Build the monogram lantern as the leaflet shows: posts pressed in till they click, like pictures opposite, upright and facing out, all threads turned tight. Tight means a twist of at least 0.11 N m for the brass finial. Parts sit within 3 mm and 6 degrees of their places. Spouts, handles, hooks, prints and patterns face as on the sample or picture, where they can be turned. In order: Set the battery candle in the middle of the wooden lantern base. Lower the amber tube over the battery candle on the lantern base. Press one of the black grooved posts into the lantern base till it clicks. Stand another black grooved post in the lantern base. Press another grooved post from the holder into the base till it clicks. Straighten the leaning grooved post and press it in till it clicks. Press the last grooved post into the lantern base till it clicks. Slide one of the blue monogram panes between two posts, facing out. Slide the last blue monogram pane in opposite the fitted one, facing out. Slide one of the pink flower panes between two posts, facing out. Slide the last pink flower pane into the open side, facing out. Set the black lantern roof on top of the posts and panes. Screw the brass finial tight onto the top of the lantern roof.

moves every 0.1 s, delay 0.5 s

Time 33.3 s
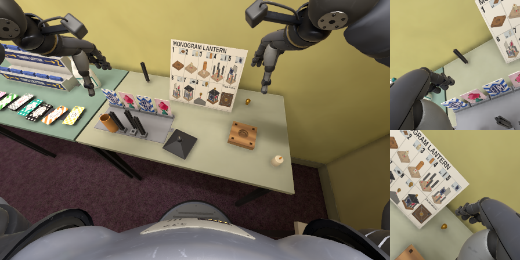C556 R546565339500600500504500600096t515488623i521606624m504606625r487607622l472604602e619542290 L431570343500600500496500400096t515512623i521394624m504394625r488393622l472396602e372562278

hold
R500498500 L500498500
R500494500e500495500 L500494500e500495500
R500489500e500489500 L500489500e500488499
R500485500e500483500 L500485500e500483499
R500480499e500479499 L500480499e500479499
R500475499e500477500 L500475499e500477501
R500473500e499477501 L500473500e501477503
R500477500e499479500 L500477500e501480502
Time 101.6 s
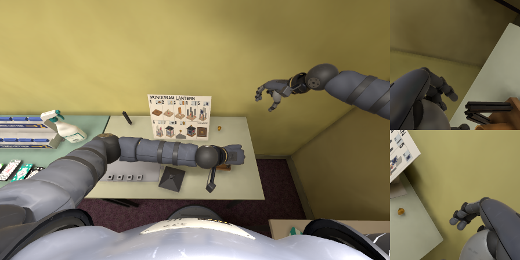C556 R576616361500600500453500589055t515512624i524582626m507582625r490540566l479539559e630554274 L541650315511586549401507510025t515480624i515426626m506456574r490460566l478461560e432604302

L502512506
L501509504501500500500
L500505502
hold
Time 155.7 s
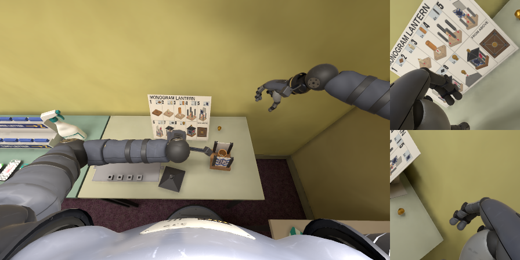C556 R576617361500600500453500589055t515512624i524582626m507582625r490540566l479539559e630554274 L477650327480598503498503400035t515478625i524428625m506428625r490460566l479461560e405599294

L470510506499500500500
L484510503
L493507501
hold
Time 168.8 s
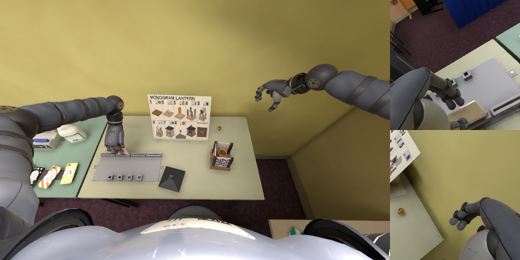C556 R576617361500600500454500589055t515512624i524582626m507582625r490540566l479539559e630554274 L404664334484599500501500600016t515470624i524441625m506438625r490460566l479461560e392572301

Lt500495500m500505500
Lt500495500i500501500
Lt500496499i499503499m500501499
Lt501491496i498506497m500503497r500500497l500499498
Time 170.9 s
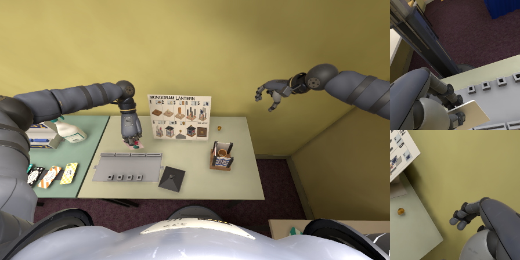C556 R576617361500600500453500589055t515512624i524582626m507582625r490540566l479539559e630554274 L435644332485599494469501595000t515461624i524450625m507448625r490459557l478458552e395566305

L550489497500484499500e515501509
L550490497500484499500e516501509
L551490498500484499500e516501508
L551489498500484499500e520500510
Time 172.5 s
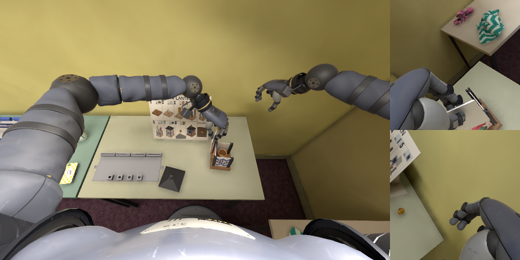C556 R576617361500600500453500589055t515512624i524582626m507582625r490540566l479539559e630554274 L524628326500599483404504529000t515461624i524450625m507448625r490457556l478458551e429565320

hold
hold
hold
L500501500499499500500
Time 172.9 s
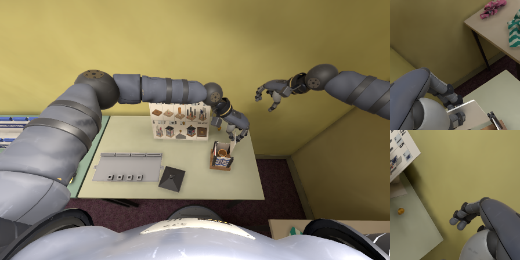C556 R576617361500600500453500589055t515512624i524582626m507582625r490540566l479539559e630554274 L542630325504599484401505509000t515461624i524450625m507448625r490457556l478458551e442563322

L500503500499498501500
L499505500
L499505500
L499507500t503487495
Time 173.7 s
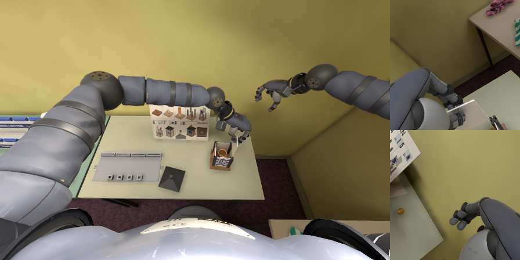C556 R576617361500600500453500589055t515512624i524582626m507582625r490540566l479539559e630554274 L544633325504599483400505505000t515461624i524450625m507448625r490457556l478458551e444565322

L500504500
L500510500
L500518500
L500526500
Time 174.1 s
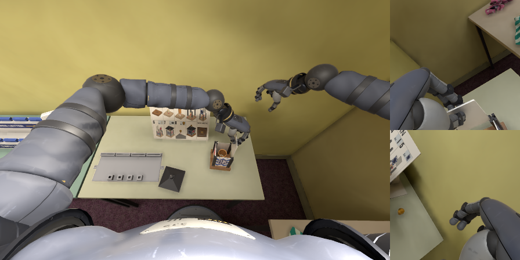C556 R576617361500600500453500589055t515512624i524582626m507582625r490540566l479539559e630554274 L544635325504599483400505505000t516461624i524450625m507448625r490457556l478458551e444566321

L500533499e507519495
L500536500e509521494
L500534500500500500500
L499529500
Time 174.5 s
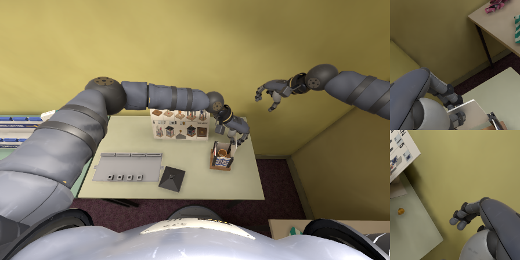C556 R576617361500600500453500589055t515512624i524582626m507582625r490540566l479539559e630554274 L544638325504599483400505505000t516461624i524450625m507448625r490457556l478458551e444568321

L499520500
L499512500
L500506500
hold
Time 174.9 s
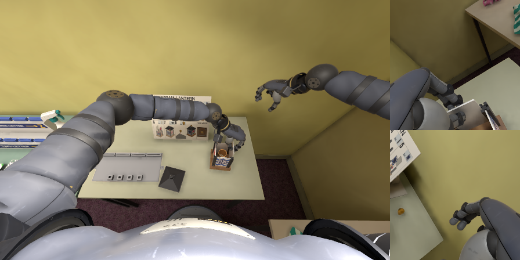C556 R576617361500600500453500589055t515512624i524582626m507582625r490540566l479539559e630554274 L544654325504598483400505505000t516461624i524450625m507448625r490457556l478458551e448579318

hold
hold
L499500500t501494498i499504499m499503499
L499499500t499500500i500501500m500501500
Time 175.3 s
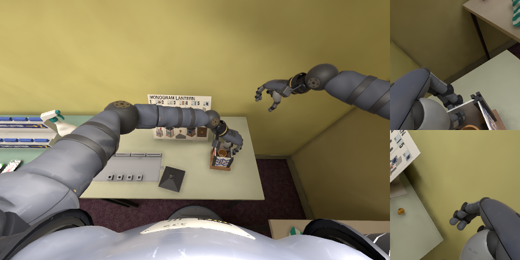C556 R576617361500600500453500589055t515512624i524582626m507582625r490540566l479539559e630554274 L544660325504598483400505505000t516461624i524450625m507448625r490457556l478458551e449583316

L500498500t500501500i500499500m500499500
L500497500t500502500i500497500m500497500
L499493500t500503499i500496499m500496499
L499488500t500508500i500489500m500490500r500501502l500501501
L500485500t500516500i500481500m500483500r500503503l501502505
L498483499500501501500t500522501i500477501m500478501r500502506l500501503e495485505
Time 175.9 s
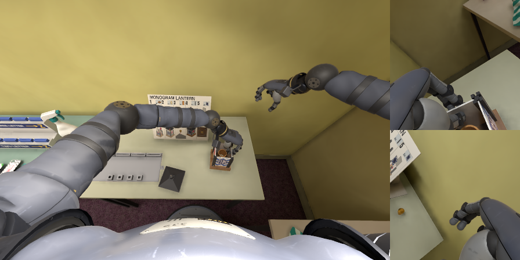C556 R576617361500600500453500589055t515512624i524582626m507582625r490540566l479539559e630554274 L544660325504599483400505505000t516462624i525449626m506448625r490457556l478458551e449583316

L487478496501504501500t499515501i499483500r500501504l501502503e486481507
L475475491502508500500t499507500l501502503e473480506
L462483487502511500500r500500502e464487502
L453494484502514500500r500500502l500500502e461493498
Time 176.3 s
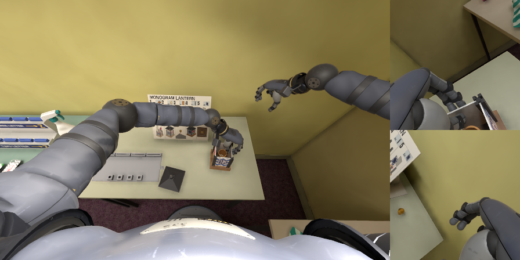C556 R576617361500600500453500589055t515512624i524582626m507582625r490540566l479539559e630554274 L544657325504599483400505505009t516466623i525444625m507442625r490457556l478458551e448581317

L450499482503515500500r500500502e459497494
L450501482503515500500r500500502l500500501e459498491
L450505483503515500500r500500502l500500502
L450510483503515500500r500500502
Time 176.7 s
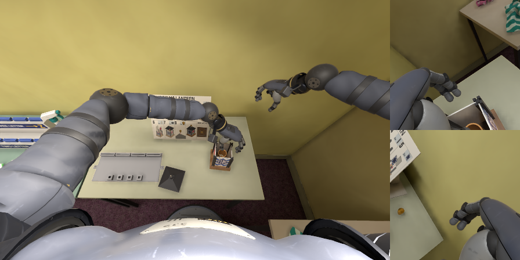C556 R576617361500600500453500589055t515512624i524582626m507582625r490540566l479539559e630554274 L538648323502599485401504512050t515486625i524421626m507421626r490460562l479461556e441574319

L452515483503515500500
L453520484502514500500e470504485
L454522484502513500500
L455522484503513500500
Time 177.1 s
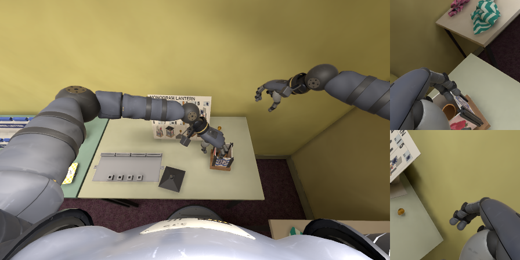C556 R576617361500600500453500589055t515512624i524582626m507582625r490540566l479539559e630554274 L514647315500600490406503535051t515486624i524420625m507421626r490460564l479461558e419572316

L457522485503513499500
L461521487502511499500
L472517491501508500500e488501490
L484512495501505500500
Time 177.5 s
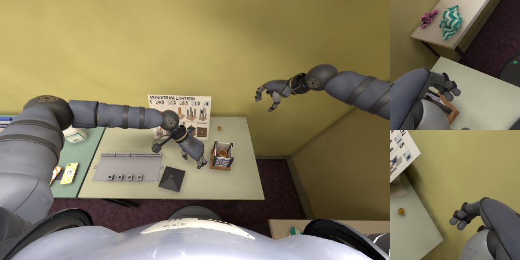C556 R576617361500600500453500589055t515512624i524582626m507582625r490540566l479539559e630554274 L493654308499600495416502555051t515486624i524420625m507421626r490460566l478461560e404574309

L494506499
hold
hold
hold
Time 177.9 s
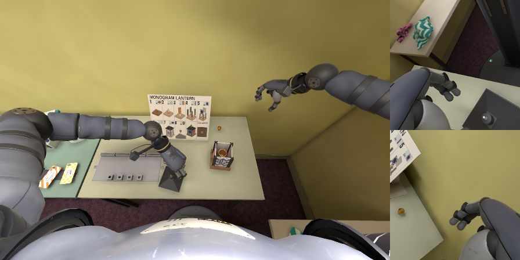C556 R576616361500600500453500589055t515512624i524582626m507582625r490540566l479539559e630554274 L475663302500600499427501569051t515486624i524420625m507421626r490460566l478461560e395576301

L500505499t500496500i500504500m500505500
L500511499t500495500i500505500
L501516499t500495500i500505500m500506500
L501518500t500496500i500505500m500506500
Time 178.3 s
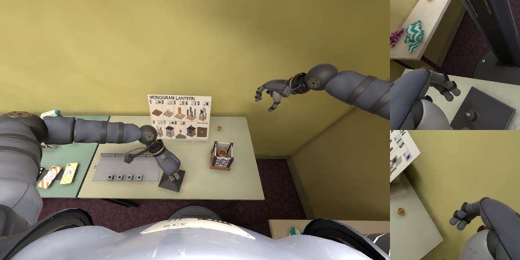C556 R576617361500600500454500589055t515512624i524582626m507582625r490540566l479539559e630554274 L472666302500600500429500571051t515486624i524420625m507421626r490460566l478461560e394576301

L500517499t500496500i500505500m500506500
L499513500i500505500m500506500
L500508500t500497500i500505500m500506500
Lt500496500i500505500m500506500
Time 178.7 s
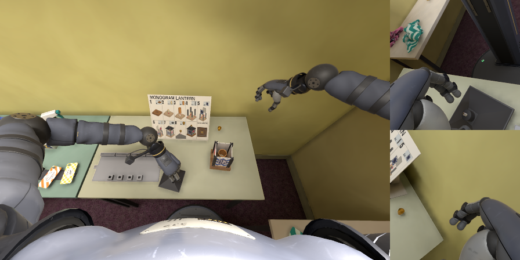C556 R576617361500600500453500589055t515512624i524582626m507582625r490540566l479539559e630554274 L473670301500600500429500571042t515482624i524425625m507426626r490460566l478461560e396579301

L500501500t500496500i500505500m500506500
Lt500496500i500506500m500506500
Lt500496500i500506500m500506500
Lt500496500i500506500m500501499
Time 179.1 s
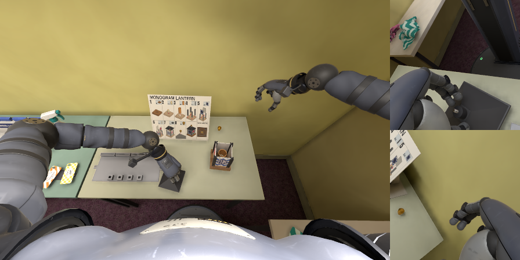C556 R576617361500600500453500589055t515512624i524582626m507582625r490540566l479539559e630554274 L473676301500600500429500571031t515478624i524431626m507434626r490460566l478461560e398582300

Lt500496500i500506500
Lt500498500i500506500
Lt500501500
Lt500493498i499503498m500503499r500500499l501499499
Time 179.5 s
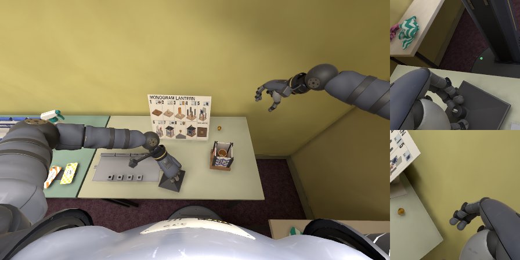C556 R576617361500600500453500589055t515512624i524582626m507582625r490540566l479539559e630554274 L473676301500600500429500571021t515474624i524437626m507440626r490460566l478461560e398583300

L500498500t501486496i498505497m499506498r500500497l501500497
L501492500t502480494i498508497m499508497l501500497
L503483501t502485496i499508498m499506498r500500497l501500497
L508471503t502488497i499508497r500500497l501500497e499484507
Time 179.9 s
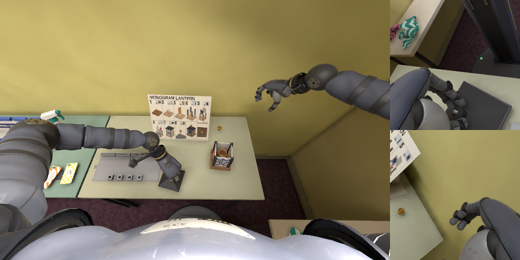C556 R576617361500600500453500589055t515512624i524582626m507582625r490540566l479539559e630554274 L473676301500600500429500571015t515472625i524443626m507440625r490460566l478461560e398583300

L515460506500499500500t502487496r500500497e501478511
L523455509t502485495i498509496m500507496r500500497l500500498
L527455510500498500500t502482494i498510496m500508496r500500497l500500498
L529455511
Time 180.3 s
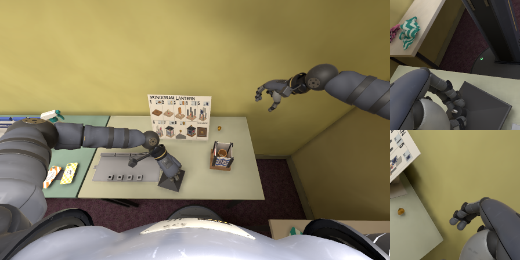C557 R576617361500600500453500589055t515512624i524582626m507582625r490540566l479539559e630554274 L473674301500600500429500571012t515469624i524443626m506442625r490460563l479461557e397582300

L531457512499498500500t502482494r499499498l500499498e518482517
L536466514499497500500e526483520
L542476517500497500500e533491520
L547487519500497500500i497510496r500499499l500499499e540499519
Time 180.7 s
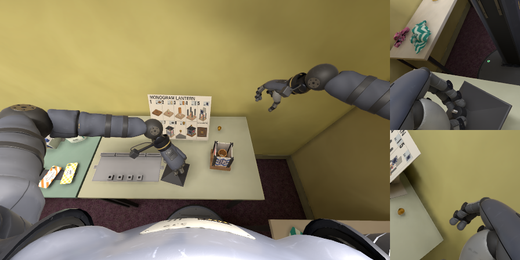C556 R576617361500600500453500589055t515512624i524582626m507582625r490540566l479539559e630554274 L482654305500600500428500570011t515469624i524443625m506442624r491460559l479461554e399572306

L550495520500496500500e543504516
L550499520500496500500e545505513
L550500519501496500500r500498499l500499500e546505510
L548502518501497500500e547506507
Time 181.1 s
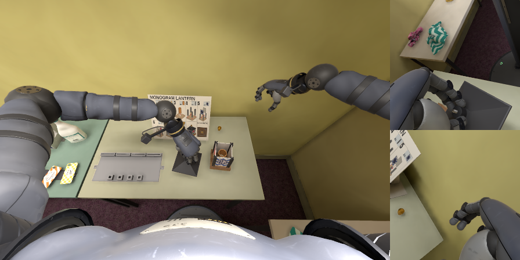C556 R576617361500600500453500589055t515512624i524582626m507582625r490540566l479539559e630554274 L496640310500600500426500567011t515469624i525444625m506442624r490459557l479460552e406566312

L543505516500497499500e542507503
L530508512
L516509507501499500500
L506506503501499500500
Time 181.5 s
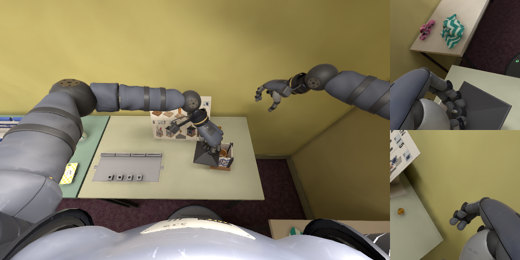C557 R576617361500600500454500589055t515512624i524582626m507582625r490540566l479539559e630554274 L517638319499600499422500563011t515469624i524443625m506442624r490458556l478459551e425567319

hold
hold
hold
L499500500500500498500
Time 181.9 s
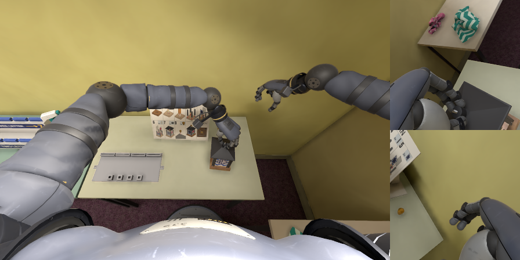C557 R576617361500600500453500589055t515512624i524582626m507582625r490540566l479539559e630554274 L534641325499600499420500560011t515469624i524443625m506442624r490457556l478458551e443570320

L498501500500500496500
L498505500
L499508500
L500509500
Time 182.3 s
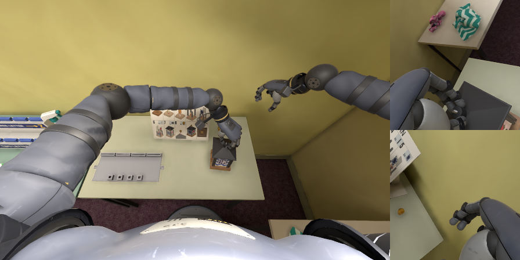C556 R576617361500600500453500589055t515512624i524582626m507582625r490540566l479539559e630554274 L535642325500600499420500560011t515469624i524443625m506442624r490457556l478458551e446571320

L501507500
hold
L499501500
hold
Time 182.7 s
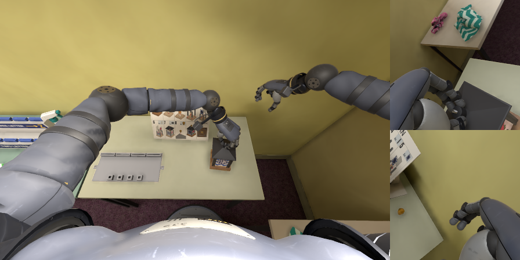C556 R576617361500600500453500589055t515512624i524582626m507582625r490540566l479539559e630554274 L534643326503600499420503560011t515469624i524443625m506442624r490457556l478458551e444573320

hold
Lt501487496i498508497m500506497
L500500500t500495499i499503499m500502499
L500499500t500501500i500499500m500499500
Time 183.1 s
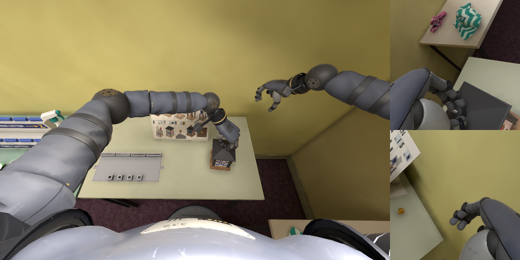C556 R576617361500600500453500589055t515512624i524582626m507582625r490540566l479539559e630554274 L535646326503600499420503560011t515468624i524443625m506442624r490457556l478458551e444575319

R499500501 L499497500t500502500i500498500m500498500
R494500502500501500500 L499492500t500503500i500497500m500497500
R486499504500503500500 L498485500t500504500i500496500m500496500
R473499509500506500500 L492476501t500511500i500486500m500487500r500502504l501502502e490482505
R462499513500509500500 L482471502t500508500l501503503e481479505
R455499516500510500500 L467480504r500502507l500502505
R452499517500510500500 L455493506500500501500r500500504
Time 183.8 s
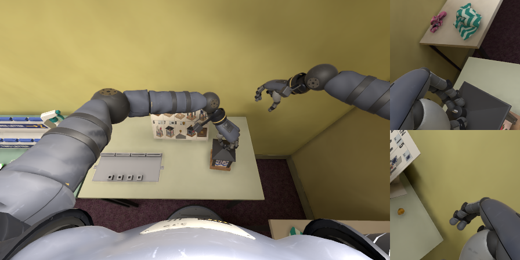C556 R576617362500600500454500589055t515512624i524582626m507582625r490540566l479539559e630554274 L534645325503600499420503560016t515471624i524441626m506440625r490457556l478458551e444575319

R450500517500511499500 L450502507i500499500r500500504l501500503
R453504516500511499500e465504534 L450506506l501500502e460498490
R465520512501508500500e471509525 L451509506r500500502e464498489
R479536507501505500500 L452510506500500501500r500500502l500500502
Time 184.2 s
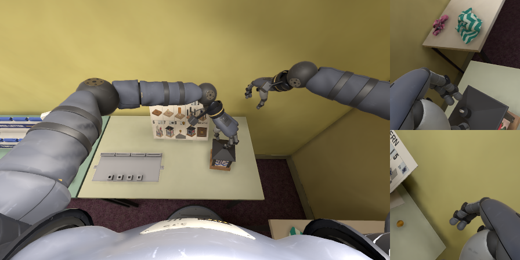C556 R560616367500600500465500594055t515512624i524582626m507582625r490540566l479539559e622555286 L526634327503600500420503560038t515480624i524427626m506427625r490459561l479461555e434567321

R491547502 L453511506
R498550500 L453510507500500501500r500501501
R501551500e491525500 L452510506e471499484
R500551500e490524500 L452511505500500501500e474498484
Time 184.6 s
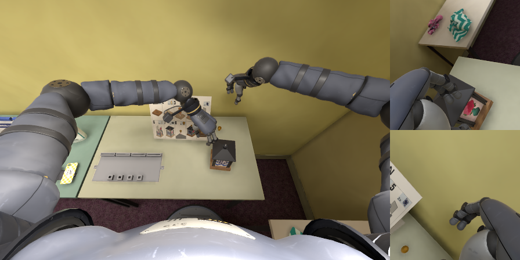C557 R542618374500600500478500598055t515512624i524582626m507582625r490540566l479539559e612556298 L507636329503600500420502560039t515480624i524426626m506426625r490459564l479461558e421567318

R500551499e488526499 L454510506e477500485
R500551499e487527498 L459509506500500501500e481501486
R501548500e486526498 L470507505e487500490
R501543500e485524498 L482505502
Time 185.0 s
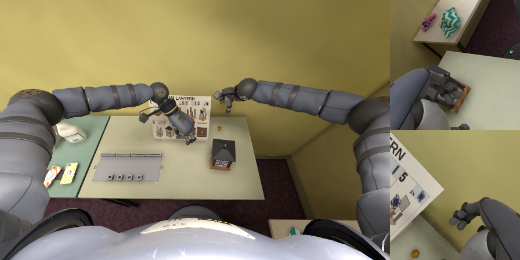C556 R538642375501600500481500598055t515512624i524582626m507582625r490540566l479539559e603569302 L483641332502600500420501560040t515480624i524426626m506426625r490460566l479461559e403568309

R500531500e488517498 L492502501
R500519500
R501509499
R500502499
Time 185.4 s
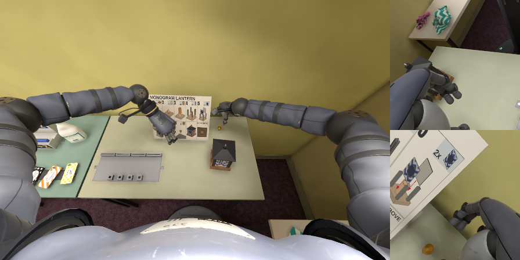C556 R538661375500600500481500598055t515512624i524582626m507582625r490540566l479539559e599577302 L467645335501600501419500559040t515480624i524426626m506426625r490460566l479461559e395568304

hold
hold
hold
hold
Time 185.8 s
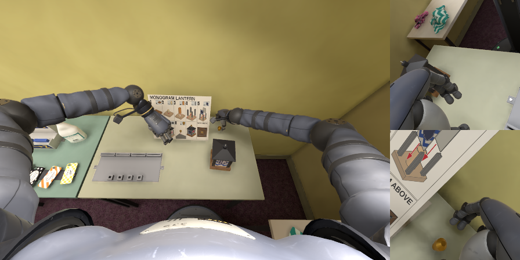C556 R538674375500600500481500598055t515512624i524582626m507582625r490540566l479539559e593585301 L463646335501600500420500559040t515480624i524426626m506426625r490460566l479461559e393568303

R500504501t500505500i500495500m500495500
R500509501500500501500
R499514500t500505500i500495500m500495500
R500516500t500504500i500494500m500495500
R500515500t500504500i500494500m500495500
R500511500t500504500i500494500m500495500
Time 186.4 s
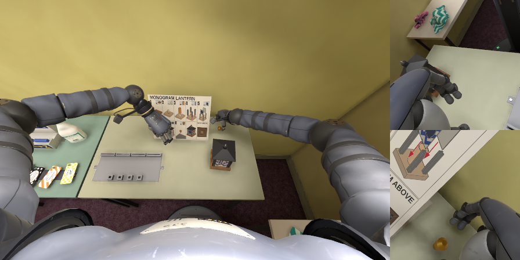C556 R538674375500600500481500598053t515513624i524581626m507580625r490540566l479539559e592586301 L463645335500600500420500559040t515480624i524426626m506426625r490460566l479461559e393568303

R500507500t500504500i500494500m500496500
Rt500504500i500494500m500496500
R500500500t500504500i500494500m500496500
R500500500t500505500i500494500m500496500
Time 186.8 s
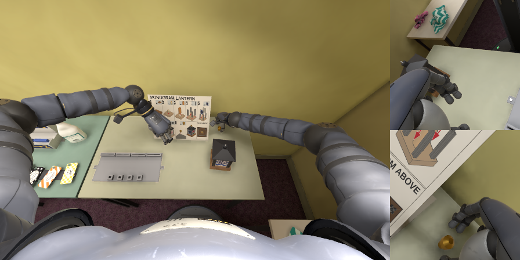C556 R538680375500600500481500598041t515518624i524574626m507574625r490540566l479539559e590589301 L463645335501600500420500559040t515480624i524426626m506426625r490460566l479461559e393568303

Rt500505500i500494500m500496500
Rt500505500i500493500m500496501
Rt500505500i500493500m500495501
Rt500501500i499498499m500495500
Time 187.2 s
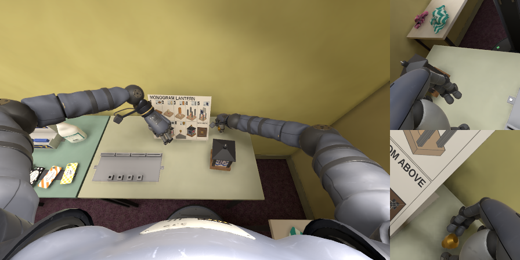C556 R538683375500600500481500598030t515523625i524566626m507569625r490540566l479539559e588591300 L463645335501600500420500559040t515480624i524426626m506426625r490460566l479461559e393568303

Rm500494499
Rt500500499m500494499
R500499500t500508498i500495499m500499499
R500492500t501513497i500493499m500498499r500500497l500500498
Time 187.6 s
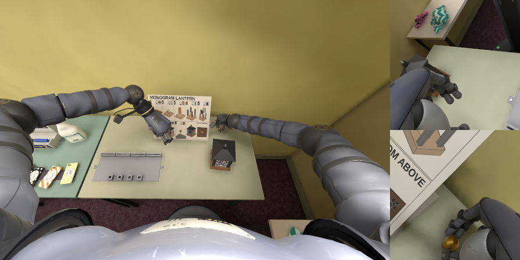C556 R538683375500600500481500598018t515528625i525559626m507563626r490540566l479539559e588591300 L463645335501600500420500559040t515480624i524426626m506426625r490460566l479461559e393568303

R500483500
R501468500m499496498r500500497l501500497e515480504
R501456500t501510498i498494498r500500497
R500448500m499495498r500500497l501500498
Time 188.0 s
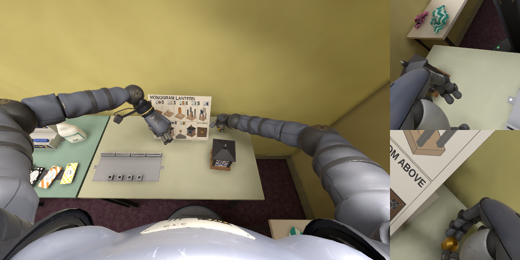C556 R538683375500600500481500598018t515526625i523558625m507559626r490540566l479539559e588591300 L463645335501600500420500559040t515480624i524426626m506426625r490460566l479461559e393568303

R500446499499500500500t501512497i498493497r500500497l500500498
R500445500t502513497m500495498r500500497l500500498e516469503
R500446500t502514496m500494497l500500498e513469503
R500446500i498493498r500501498l500501498e512470501
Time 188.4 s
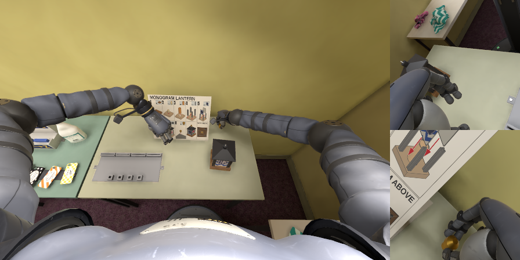C556 R538672375500600501481499598015t515528624i525558626m506560626r490540563l479539557e592587301 L463646335501600500420500559040t515480624i524426626m506426625r490460566l479461559e393568303

R500446500l500501498e511471500
R500446500500499500500t502513497r499501498e509472500
R500450499500497500500
R500464496499491500500i499492497r500501499l500501499
